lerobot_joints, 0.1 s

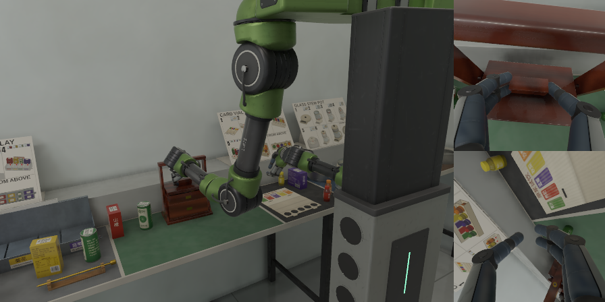R joints -18 -7 105 -61 -34 -98, 609 -128 166, 70 9 -71, -67 42 -61, 18, tips 0 -18 146, 12 17 147, -12 17 147. L joints 16 10 93 53 -77 55, 674 272 174, 74 0 -67, -1 -100 -1, 54, tips 0 35 145, 12 -36 147, -12 -36 147. Torso joints 705. Base. Camera -577 626 664, 88 -39 -27, -42 -91 -4
{"right_j1.pos": -17.6, "right_j2.pos": -6.6, "right_j3.pos": 104.8, "right_j4.pos": -61.2, "right_j5.pos": -33.6, "right_j6.pos": -97.9, "right_grip.pos": 14, "right_thumb_x.pos": 0.0, "right_thumb_y.pos": -18.2, "right_thumb_z.pos": 145.7, "right_index_x.pos": 11.5, "right_index_y.pos": 16.8, "right_index_z.pos": 146.9, "right_middle_x.pos": -11.5, "right_middle_y.pos": 17.2, "right_middle_z.pos": 146.7, "left_j1.pos": 15.9, "left_j2.pos": 10.1, "left_j3.pos": 93.4, "left_j4.pos": 52.6, "left_j5.pos": -76.7, "left_j6.pos": 55.0, "left_grip.pos": 43, "left_thumb_x.pos": 0.0, "left_thumb_y.pos": 35.3, "left_thumb_z.pos": 144.7, "left_index_x.pos": 11.5, "left_index_y.pos": -35.9, "left_index_z.pos": 146.8, "left_middle_x.pos": -11.5, "left_middle_y.pos": -35.8, "left_middle_z.pos": 146.6, "t1.pos": 704.6, "forward.pos": 0.0, "left.pos": 0.0, "turn_left.pos": 0.0}

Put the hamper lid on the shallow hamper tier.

{"right_j1.pos": -17.6, "right_j2.pos": -6.7, "right_j3.pos": 104.9, "right_j4.pos": -61.2, "right_j5.pos": -33.6, "right_j6.pos": -97.8, "right_grip.pos": 14, "right_thumb_x.pos": 0.0, "right_thumb_y.pos": -18.1, "right_thumb_z.pos": 145.8, "right_index_x.pos": 11.5, "right_index_y.pos": 17.0, "right_index_z.pos": 147.0, "right_middle_x.pos": -11.5, "right_middle_y.pos": 17.3, "right_middle_z.pos": 146.8, "left_j1.pos": 15.5, "left_j2.pos": 11.6, "left_j3.pos": 90.7, "left_j4.pos": 52.7, "left_j5.pos": -75.6, "left_j6.pos": 54.3, "left_grip.pos": 31, "left_thumb_x.pos": 0.0, "left_thumb_y.pos": 13.6, "left_thumb_z.pos": 139.8, "left_index_x.pos": 11.5, "left_index_y.pos": -16.9, "left_index_z.pos": 143.4, "left_middle_x.pos": -11.5, "left_middle_y.pos": -17.1, "left_middle_z.pos": 143.2, "t1.pos": 704.6, "forward.pos": 0.0, "left.pos": 0.1, "turn_left.pos": 0.0}
